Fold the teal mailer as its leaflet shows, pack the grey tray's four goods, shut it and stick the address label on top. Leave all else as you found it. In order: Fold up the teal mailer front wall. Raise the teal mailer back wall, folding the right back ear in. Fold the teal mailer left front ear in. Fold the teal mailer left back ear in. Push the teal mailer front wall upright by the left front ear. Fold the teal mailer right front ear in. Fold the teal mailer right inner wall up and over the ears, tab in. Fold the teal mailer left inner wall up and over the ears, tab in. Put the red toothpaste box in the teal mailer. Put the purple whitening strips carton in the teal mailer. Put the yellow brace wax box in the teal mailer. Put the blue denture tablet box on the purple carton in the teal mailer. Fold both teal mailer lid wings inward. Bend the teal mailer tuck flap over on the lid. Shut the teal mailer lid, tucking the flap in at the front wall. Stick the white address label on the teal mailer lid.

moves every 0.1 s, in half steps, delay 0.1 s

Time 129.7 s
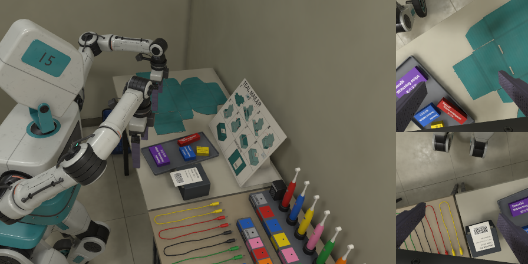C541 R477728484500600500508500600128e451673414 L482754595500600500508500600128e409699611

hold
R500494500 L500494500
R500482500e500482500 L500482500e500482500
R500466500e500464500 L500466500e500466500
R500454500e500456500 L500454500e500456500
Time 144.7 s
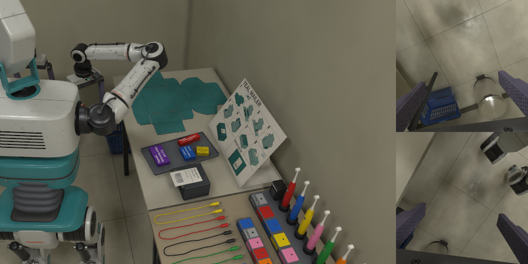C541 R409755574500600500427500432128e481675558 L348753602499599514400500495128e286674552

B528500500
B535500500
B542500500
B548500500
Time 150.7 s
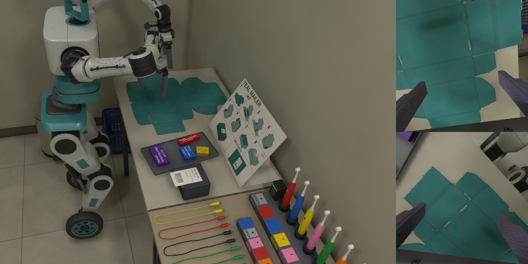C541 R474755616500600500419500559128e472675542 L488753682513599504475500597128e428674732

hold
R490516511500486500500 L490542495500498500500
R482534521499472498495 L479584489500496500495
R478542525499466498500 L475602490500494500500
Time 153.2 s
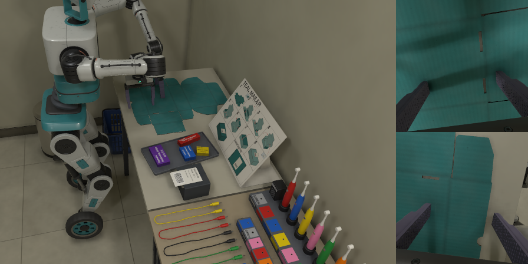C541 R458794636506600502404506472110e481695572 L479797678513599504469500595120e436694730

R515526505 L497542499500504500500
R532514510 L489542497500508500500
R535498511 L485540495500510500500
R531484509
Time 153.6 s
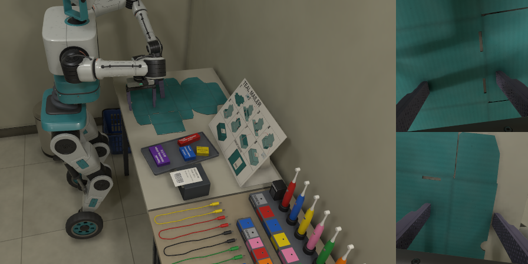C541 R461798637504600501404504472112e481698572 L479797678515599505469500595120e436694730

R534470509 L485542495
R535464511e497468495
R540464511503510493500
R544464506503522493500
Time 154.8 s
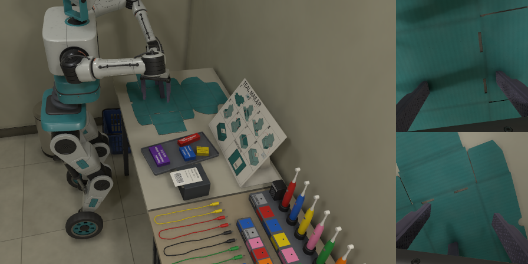C541 R480783635506600499403506522110e480691565 L479797677514599504470500595120e436693730

R534528486498536501500e501508494 L499542503
R531534485500536500500e501510494
R514518482500532500500
R488486477500528500500 L499542503500498500500
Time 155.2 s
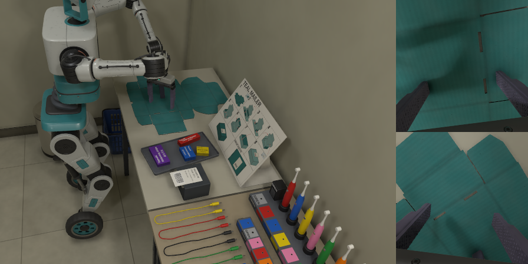C541 R486789632505600497412506547110e480693564 L479797677513599504470500595120e436693730

R473460472500526500500
R468452468500528500500
R474458466499530503497
R488466470500532504500
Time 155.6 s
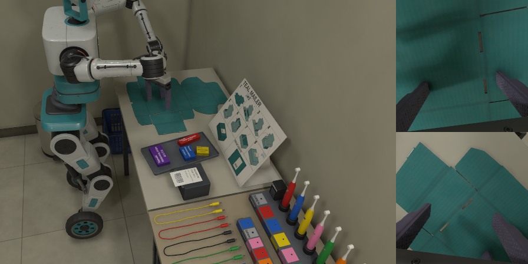C541 R479780625506600497424506565110e479686556 L479797677514599504470500595120e436693730

R519480481503532505500
R563498503506530506500e499506487
R593512517510528508478e503518498
R598520521511528507500e507526507
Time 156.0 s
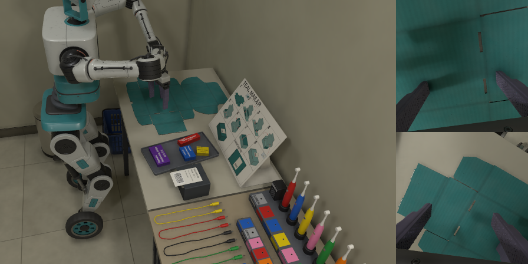C541 R486776623501600500441501581097e478687552 L479797677514599504470500595120e436693730

R595530521509528506500e509530518
R589544522505524504500
R585558523501524502500
R580564523500524500500
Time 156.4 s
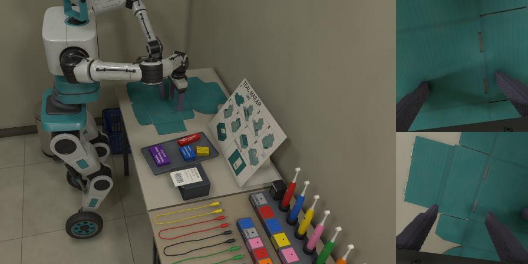C541 R506784627497600506459494591085e480696559 L479797677514599504470500595120e436693730

R563552517502518499500
R531528509502510499500
hold
hold
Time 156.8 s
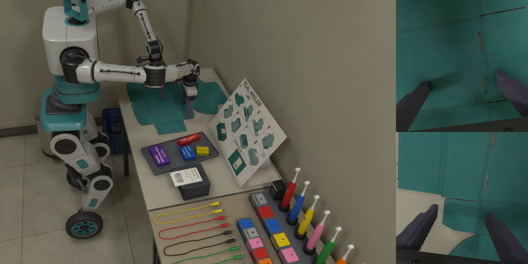C541 R516791629498600507470493595085e481701564 L479797677514599504470500595120e436693730

hold
hold
R506504501
R508506502
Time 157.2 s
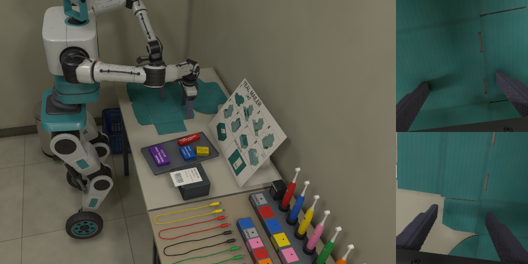C541 R516791629498600507470493595085e481701564 L479797677514599504470500595120e436693730

R508508502
hold
hold
hold
R474484495500484500505
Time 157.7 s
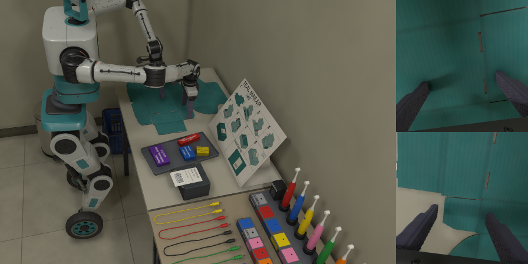C541 R516792629498600507470493595085e481701564 L479797677514599504470500595120e436693730

R445462487499468498510e495460458
R429456485498464497500e492452458
R424464488497466499512e491462463
R440480495497464499500e493476478
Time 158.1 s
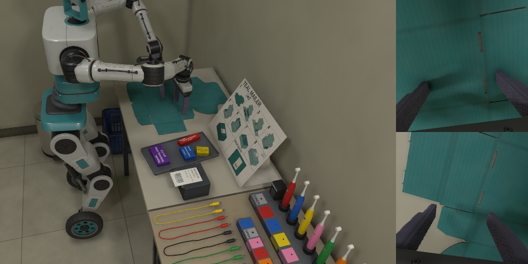C541 R503784627500600506450495586097e480693555 L479797677514599504470500595120e436693730

R463494502497464499500
R471504506497464499500
R470506509497462499503 L501540502
R466508509497462499500
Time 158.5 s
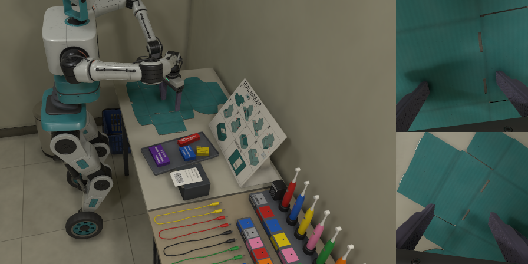C541 R494782627500600504428497570100e479691555 L479797677514599504470500595120e436693730

R461508510497464499500
R461508510499464498500
R461508510499464498503 L502540503
R460510511497464499500e501494513
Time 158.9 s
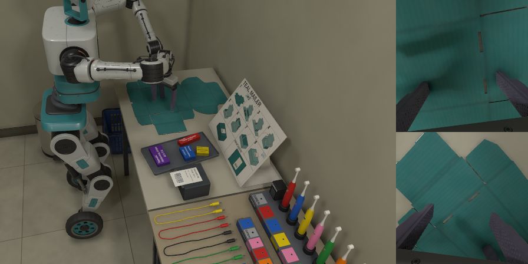C541 R485783629501600503411500547103e480691557 L479797677513599504470500595120e436693730

R461508510497464499500e501490516 L502540503500496500500
R462508512499464498500
R461508510499464498503
R461508510499464498500
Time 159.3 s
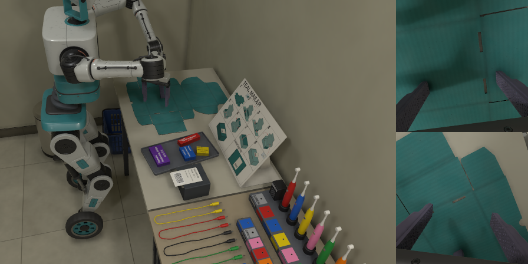C541 R475784631503600502402502520106e480690560 L479797677513599504470500595120e436693730

R461508510499464498500
R461508513496464498500
R462508512496464498504
R472506508499464498500
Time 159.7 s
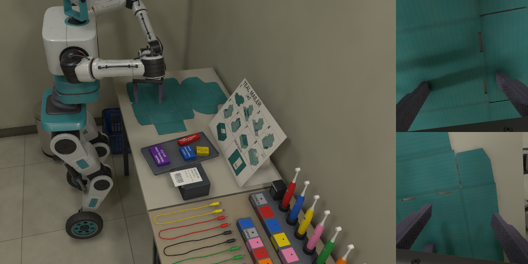C541 R466785633505600501400505493110e480690566 L479797677513599504470500595120e436693730

R480512505500466500500
R484538508500478500500e500512526
R485564510498490501500e502528537
R495562508e502536527 L504540502
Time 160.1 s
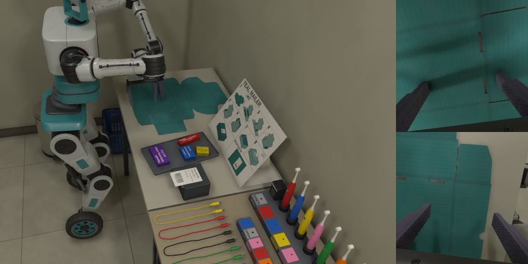C541 R460791635506600502404506472110e481693571 L479797677513599504470500595120e436693730

R506546506
R512524504
R517510504500500500500
R523508507 L501540502
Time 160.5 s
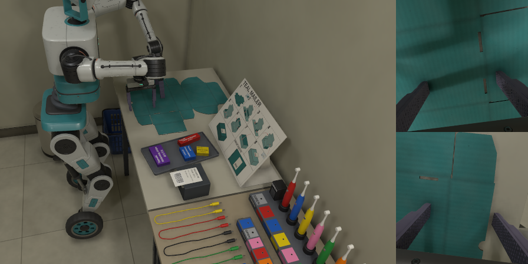C541 R460798636504600501404504471111e481697572 L479797677513599504470500595120e436693730

R530508507 L496540500500500500500
R531506509 L493540500500502500500
R534506509 L489540497500504500500
R531506509
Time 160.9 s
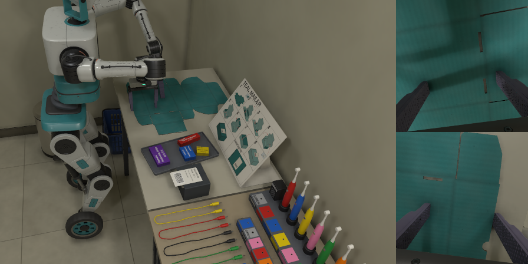C541 R462798636502600501404502470112e481698572 L479797677515599505470500595120e436693730

hold
hold
hold
R531496509
